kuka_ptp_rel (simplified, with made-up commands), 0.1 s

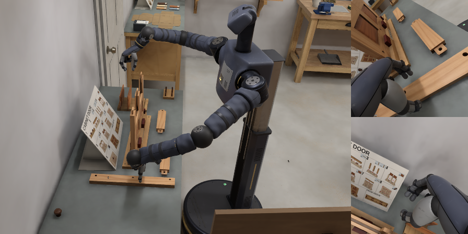R joints 62 68 -46 108 66 -78 52, 557 -337 369, 2 22 -98, 97 -24 -3, 28, tips 15 26 124, 24 70 125, 6 68 125, -10 40 65, -21 39 59. L joints 67 28 -95 45 -54 68 77, 575 193 59, 0 1 -100, 26 97 1, 59, tips 15 -10 124, 24 -83 125, 7 -84 126, -10 -40 66, -21 -39 60. Torso joints 790. Base. Camera 759 1440 1268, -22 -80 -56, -97 23 5

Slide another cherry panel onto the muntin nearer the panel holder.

R: PTP_REL {A1 -1.12, A2 0.44, A3 -0.16, A4 -2.86, A5 1.07, A6 1.33, A7 -2.79}
R: GRIP(28.6)
R: SET_thumb({thumb_x -0.9, thumb_y -3.5, thumb_z 1.1})
R: SET_middle({middle_x 0.0, middle_y 2.1, middle_z 1.1})
L: PTP_REL {A1 -0.01, A2 0.05, A3 0.01, A4 0.04, A5 0.01, A6 0.00, A7 -0.03}
L: GRIP(59.0)
